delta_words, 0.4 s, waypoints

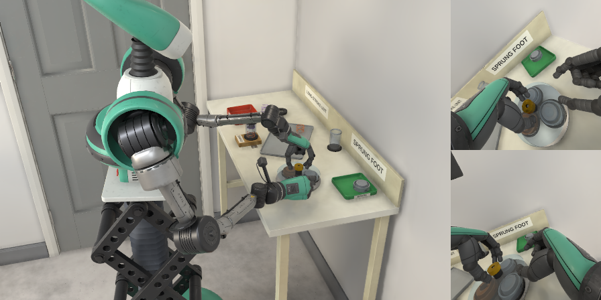R 239 951 1392, 37 41 84, 92 -26 -28, 21, tips 15 22 124, 15 72 125, 6 43 74, -10 40 66, -21 39 60. L 229 953 1482, -1 100 -1, -99 -2 -17, 42, tips 15 -18 124, 24 -75 125, 6 -75 125, -10 -40 63, -22 -40 56. Base. Camera 1020, -2 51 86, 100 3 0

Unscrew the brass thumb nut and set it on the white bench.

R right 0 open 1t500500500i500500500m500500500r500500500l500500500 L right 1 up 2 tipnear 1 cw 53 tipright 1 close 1t500500500i500500500m500500500r500500503l501500502 B500500500
